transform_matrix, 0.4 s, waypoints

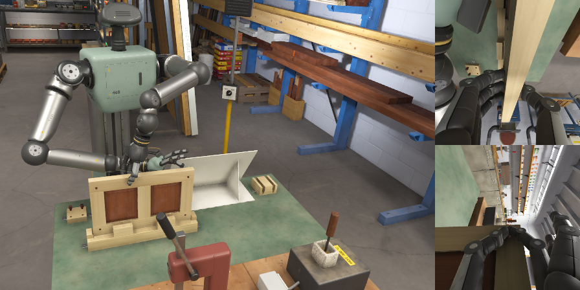R 536 49 283, 71 71 0, 0 0 100, 0, tips 0 -6 143, 23 79 144, 0 5 146, -23 78 145. L 499 -170 298, -7 -30 -95, 96 -28 1, 18, tips 0 25 147, 23 -12 145, 0 -11 145, -23 -11 145. Base. Camera 1597 -648 1033, -69 57 -44, 60 79 7
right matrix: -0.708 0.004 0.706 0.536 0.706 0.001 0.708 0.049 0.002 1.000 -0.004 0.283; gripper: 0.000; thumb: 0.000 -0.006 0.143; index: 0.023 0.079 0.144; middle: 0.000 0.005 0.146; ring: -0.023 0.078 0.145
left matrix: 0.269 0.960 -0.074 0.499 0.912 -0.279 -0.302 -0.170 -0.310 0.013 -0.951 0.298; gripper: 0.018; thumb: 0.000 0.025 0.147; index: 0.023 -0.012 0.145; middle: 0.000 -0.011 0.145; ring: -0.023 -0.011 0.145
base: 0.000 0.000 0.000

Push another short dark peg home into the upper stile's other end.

right matrix: -0.704 0.040 0.709 0.500 0.710 0.036 0.703 0.042 0.002 0.999 -0.054 0.271; gripper: 0.026; thumb: 0.000 -0.024 0.146; index: 0.023 0.098 0.133; middle: 0.000 0.022 0.147; ring: -0.023 0.100 0.131
left matrix: 0.268 0.960 -0.083 0.498 0.912 -0.280 -0.299 -0.169 -0.310 0.004 -0.951 0.300; gripper: 0.020; thumb: 0.000 0.026 0.147; index: 0.023 -0.013 0.145; middle: 0.000 -0.013 0.145; ring: -0.023 -0.012 0.145
base: 0.001 0.000 -0.001
